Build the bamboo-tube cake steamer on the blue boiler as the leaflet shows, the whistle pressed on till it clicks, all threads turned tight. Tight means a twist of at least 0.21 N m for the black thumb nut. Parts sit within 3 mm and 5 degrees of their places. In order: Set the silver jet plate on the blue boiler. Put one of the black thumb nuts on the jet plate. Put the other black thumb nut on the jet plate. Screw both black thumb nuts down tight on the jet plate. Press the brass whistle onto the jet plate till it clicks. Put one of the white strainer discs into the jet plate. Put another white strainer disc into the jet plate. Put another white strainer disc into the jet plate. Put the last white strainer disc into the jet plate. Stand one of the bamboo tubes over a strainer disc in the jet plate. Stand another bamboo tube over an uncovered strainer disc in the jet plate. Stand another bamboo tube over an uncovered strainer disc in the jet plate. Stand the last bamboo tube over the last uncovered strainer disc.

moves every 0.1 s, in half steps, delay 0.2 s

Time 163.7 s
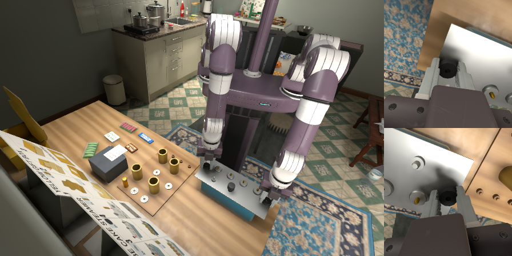C540 R527665384500600500402500519029e528542402 L579666345500600500415500553029e594549377

R501502502499614498500 L498500501500616500500
R501502502499616498500 L498500501500616500500
R501502502499616498500 L499500503500614500500
R501502502499614498500 L499500503500614500500
R501502502497614499500 L499500503500614500500
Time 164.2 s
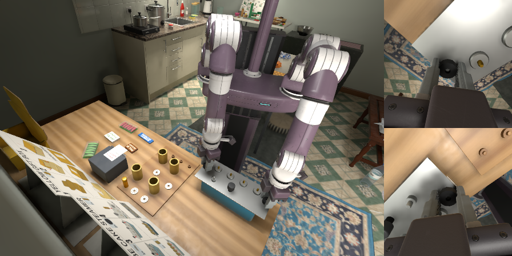C540 R527665384500600501473499596029e528542402 L579666345500600500509500600029e594549377

R501502502497614499500 L499500503500616500500
R501502502497614499500 L499500503500616500500
R501502502498616501500 L499500503500614500500
R501502502498616501500 L499500503500614500500
R501502502498588501500 L499500503500588500500
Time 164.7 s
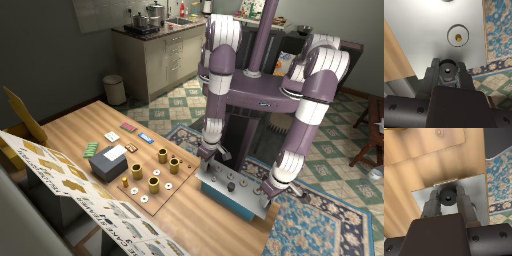C540 R527665384500600501573500568029e527542401 L579666345500600500593500537029e594549377

R501502502498540501500 L499500503500542500500
hold
R501502502500500500500
hold
hold
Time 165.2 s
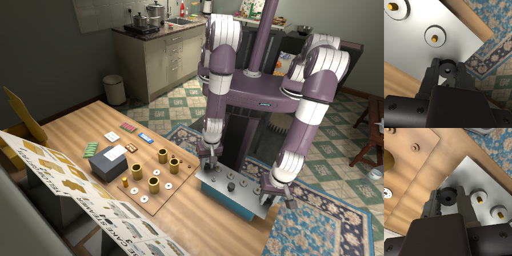C540 R527665384500600500597500523029e528542402 L579666345500600500599500486029e594549377

hold
R501502502500500500510 L499500503500500500510
R501502502500500500508 L499500503500500500508
hold
hold
hold
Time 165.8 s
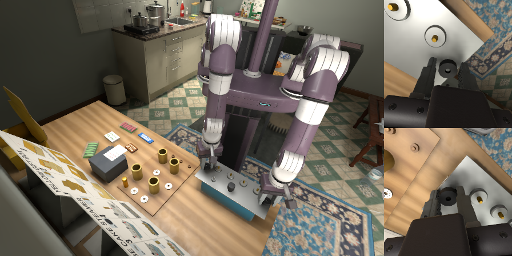C540 R527665384500600500597500522029e528542401 L579665345500600500599500486037e594549377

hold
L501502502
hold
R498500501498472501500 L501502502500474500500
R500500500498426501500 L501502502500426500500
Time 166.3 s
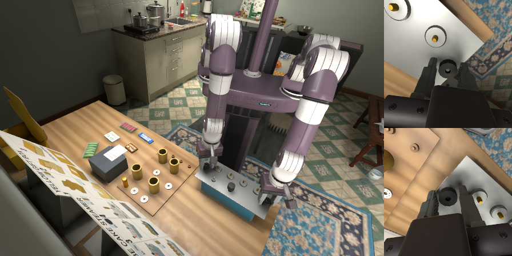C540 R527665384500600501597500523037e528542401 L579666345500600500599500486037e594549377

R501502502500396500500 L501500502500394500500
R501502502500386500500 L499500503500386500500
R499502503500386500500 L499502503500386500500
R499502503501386502500 L501502502500386500500
R501502502501386502500 L501502502500386500500
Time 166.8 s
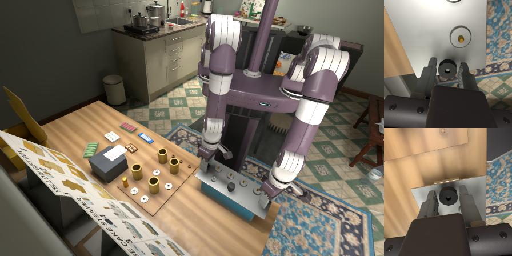C540 R527665384500600500541500591037e527542401 L579666345500600500571500570037e594549377

R501502502500386500500 L501502502500386500500
R499502503500386500500 L501500502500386500500
R499500503500384500500 L498500501500384500500
R501500502500384500500 L499502503500384500500
R501502502501386502500 L501502502500386500500
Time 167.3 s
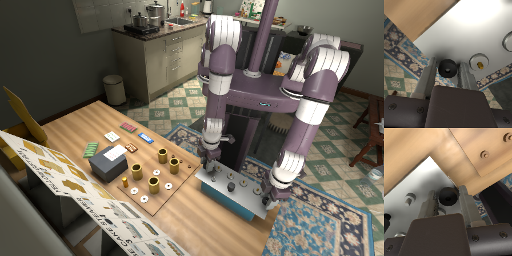C540 R527665384500600500446500584037e527542401 L579665345500600500480500598037e594549377

R501502502501386502500e502494511 L501502502500386500500e500494500
R500502500500386500500 L501502502500386500500
R499502503500386500500 L499500503500386500500
R501500502500384500500 L498500501500384500500
R501502502500384500500 L501502502500384500500
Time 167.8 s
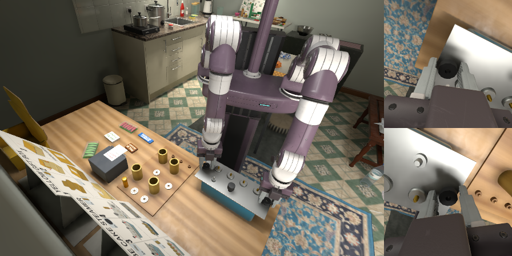C540 R527665384500600500400500490037e527542402 L579666345500600500404500527037e594550377

R501502502498386501500 L501502502498386501500
R501502502498386501500 L501500502498386501500
R501502502501386502500 L499500503500386500500
R499502503501386502500 L499502503500386500500
R498500501498386501500 L500502500500386500500
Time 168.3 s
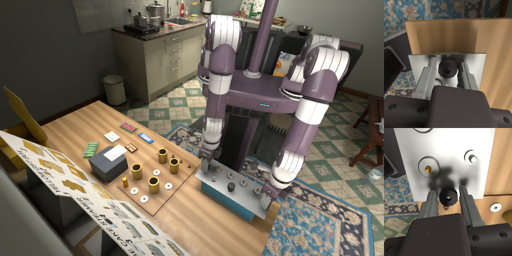C540 R527665384500600500464500407037e527542402 L579665345500600500433500426037e594549377

R500500500498386501500 L500502500498386501500
R501502502500386500500 L501502502498386501500
R500502504500384500500 L502500503500384500500
R499502503500384500500 L501500502500384500500
R500502500500412500500 L498502501500412500500
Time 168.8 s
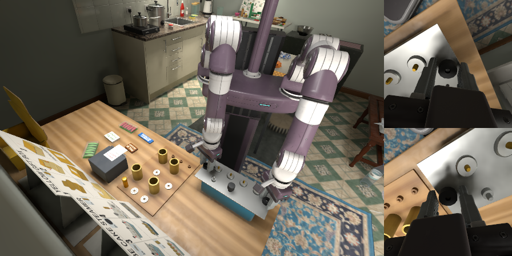C540 R527665384500600500567500425037e528542401 L579666345500600500535500406037e594550377

R501502502498460501500 L498502501500458500500
R501502502498490501500
hold
hold
hold
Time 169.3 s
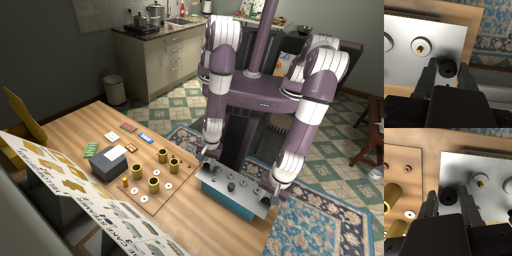C540 R527665384500600500595500468037e528542401 L579666345500600500577500437037e594550377

hold
hold
hold
R499500503
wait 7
R501500502500500500486 L501500502500500500486
hold
hold
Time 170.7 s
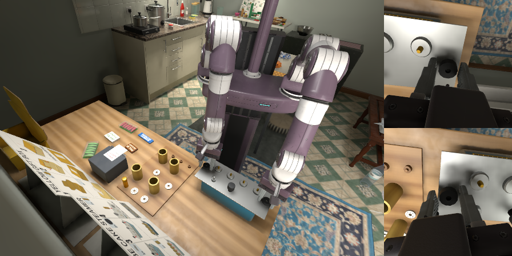C540 R527665384500600500595500468037e527541402 L579666345500600500577500436037e594550377

hold
R501502502500514500494 L501502502498514501494
R501502502500558500500 L501502502498558501500
R501502502500598500500 L501502502500598500500
R499502503500612500500 L501502502500612500500
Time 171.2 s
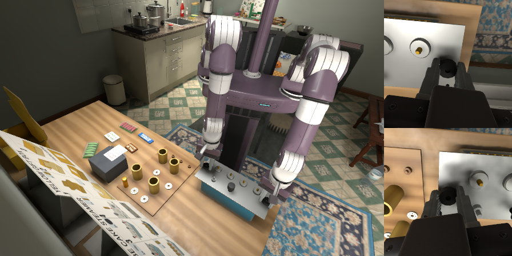C540 R527665384500600500591500458028e528541402 L579666345500600500570500428027e594550377

R499502503499614498500 L501502502500614500500
R499502503499616498500 L501502502499616498500
R499502503500616500500 L501502502499616498500
R499502503500614500500 L501502502500614500500
R501502502500614500500 L501502502500614500500
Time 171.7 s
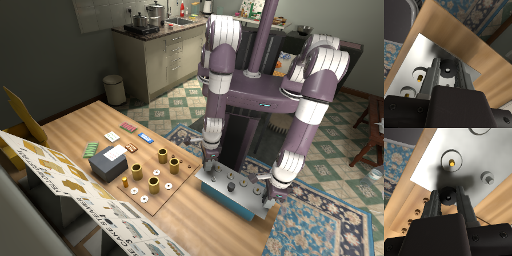C540 R527665384500600500506500400028e527541402 L579666345500600500470500405027e594550377

R501502502500616500500 L501502502500614500500
R501502502499616498500 L501502502500616500500
R501502502499614498500 L501502502500616500500
R499502503499614498500 L500502500500614500500
R499502503499616498500 L500502500500614500500
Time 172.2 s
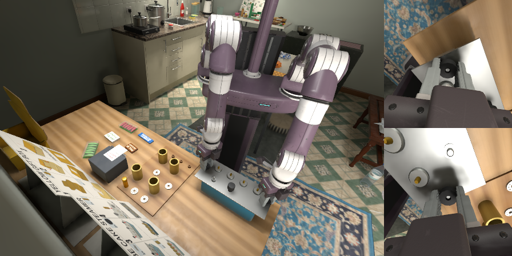C540 R527665384500600500414500449028e528542402 L579666345500600500401500484027e594550377

R499502503502616499500 L498502501500614500500
R501502502502616499500 L500502500500614500500
R501502502499614498500 L501502502500616500500
R501502502499614498500 L498502501500616500500
R501502502500614500500 L498502501500614500500
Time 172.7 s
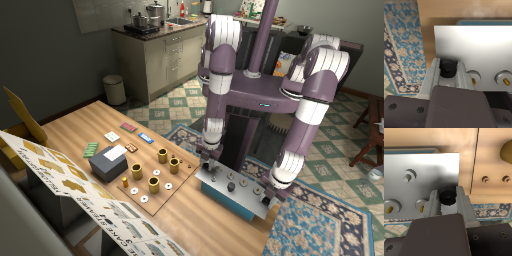C540 R527665384500600500416500554028e528542402 L579666345500600500440500580027e594550377

R501502502500616500500 L498502501500614500500
R501502502499616498500 L499502503500614500500
R501502502497614499500 L499502503500616500500
R501502502498614501500 L499502503500616500500
R499502503500614500500 L499502503500614500500
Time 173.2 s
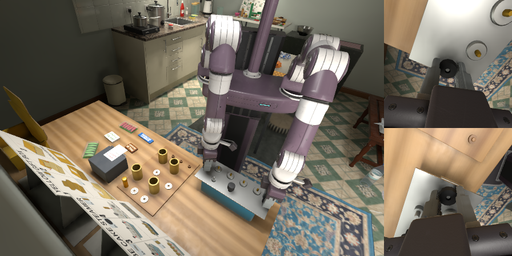C540 R527665384500600500510500600028e527542402 L579666345500600500545500590027e594550378

R499502503499614498500 L499502503500614500500
R499502503500614500500 L499502503500616500500
R499502503500600500500 L499502503500600500500
R501502502500556500500 L499502503500556500500
R501502502500518500500
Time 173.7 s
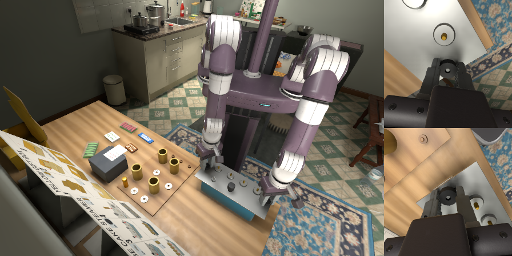C540 R527665384500600500592500538028e527542402 L579666345500600500600500502027e594550378

hold
hold
L501502502500500500500
hold
hold
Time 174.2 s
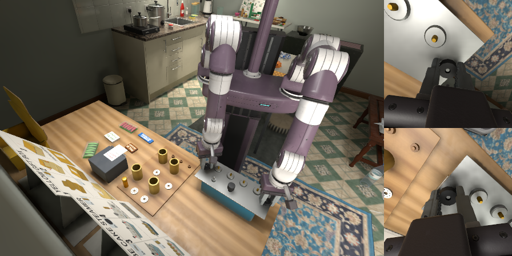C540 R527665384500600500597500523028e528542402 L579666345500600500599500486027e594550378

hold
R499502503500500500510 L499502503500500500510
hold
hold
R501500502 L500500500
R501500502500492500500 L500500500500490500500
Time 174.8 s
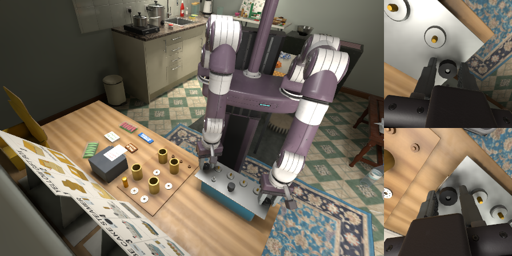C540 R527665384500600500597500523038e527542402 L579666345500600500599500486037e594550378

R501502502500450500500 L501502502500450500500
R501502502498408501500 L501502502498408501500
R501502502498388501500 L501502502500390500500
R501502502500386500500 L499500503500386500500
R499502503500386500500 L499500503499384498500
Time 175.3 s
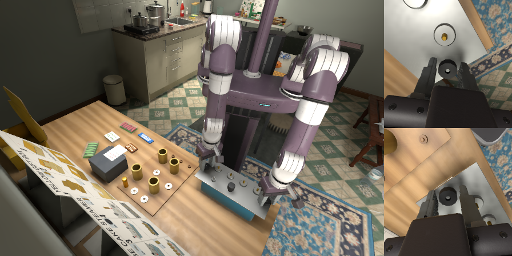C540 R527665384500600500583500556038e528542402 L579666345499600500597501523037e594550378

R499502503500386500500 L501502502500384500500
R501502502501384502500 L501502502500386500500
R501502502501384502500 L501500502500386500500
R501500502500386500500 L500500500500386500500
R499502503500386500500 L499502503500386500500
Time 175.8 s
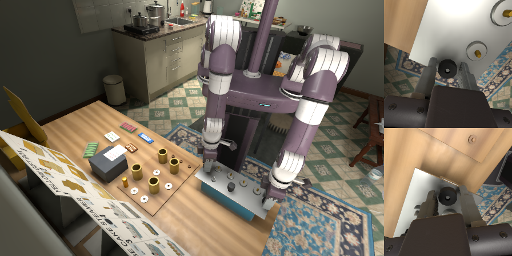C540 R527665384500600500487500599038e528542402 L579666345500600500524500597037e594550378

R498502501501386502500 L499502503500386500500
R500502500501386502500 L501502502500384500500
R501502502500384500500 L500502500500384500500
R501502502500384500500 L500500500500386500500
R499502503500386500500 L499500503498386501500
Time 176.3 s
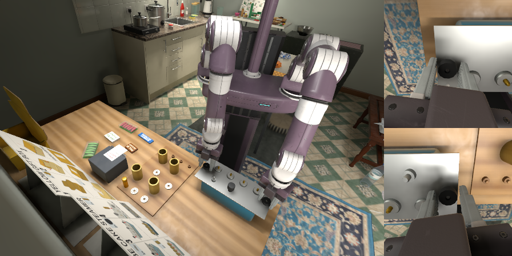C540 R527665384500600500406500534038e528542401 L579666345500600500424500565037e594550378

R499502503500386500500 L499502503498386501500
R501500502499386503500 L501502502501386502500
R501500502499386503500 L501500502501386502500
R501502502500384500500 L501500502500384500500
R501502502500384500500 L501502502500384500500
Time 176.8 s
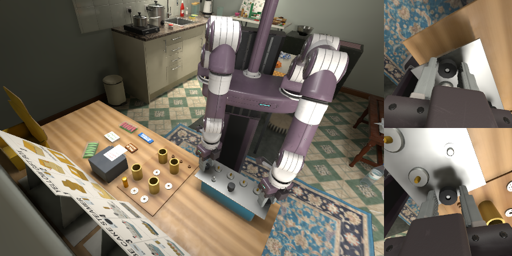C540 R527665384500600500427500431038e528541401 L579666345500600500407500462037e594550378

R500502500500386500500 L498502501500386500500
R499502503500386500500 L499502503500386500500
R499502503498386501500 L501502502498386501500
R501502502498386501500 L501500502497386499500
R501502502501386502500 L501500502500386500500
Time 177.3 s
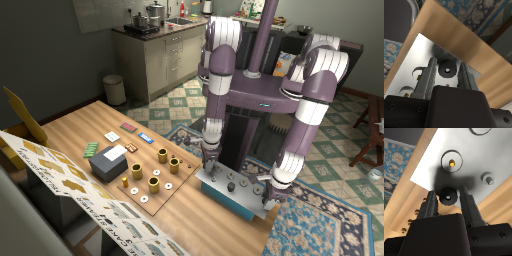C540 R527665384500600500539500408038e527541401 L579666345500600500503500400037e594550378

R501502502501394502500 L499502503500394500500
R501502502500434500500 L501502502500434500500
L501502502500476500500
R498500501500498500500
hold
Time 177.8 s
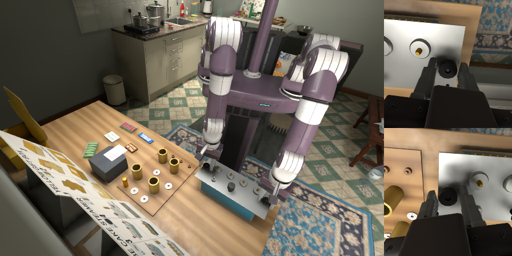C540 R527665384500600501595500468038e528542400 L579666345500600500577500436037e594550378

hold
R501502502
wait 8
R499500503
hold
hold
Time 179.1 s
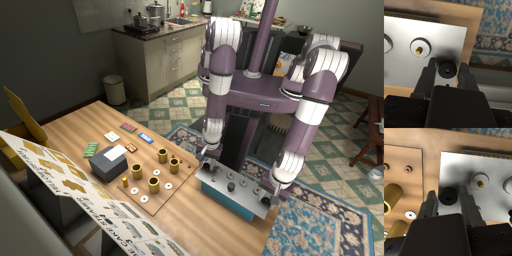C540 R527665384500600501595500468038e528541400 L579666345500600500577500436037e594550378

hold
R501502502498500501485 L498500501500500500486
hold
L501502502
hold
